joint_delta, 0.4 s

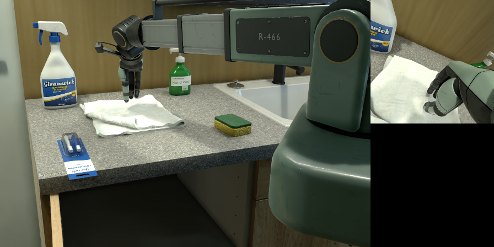R joints 27 84 127 130 -24 -54 46, 697 -391 62, 3 2 -100, 44 -90 0, 18, tips 15 31 125, 21 64 126, 4 62 126, -13 63 122. Torso joints 696. Camera 56 683 419, 36 -87 -34, -92 -39 2

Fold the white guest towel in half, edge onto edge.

R476501498498425375729496t500501500i500497500m500499500r500500500
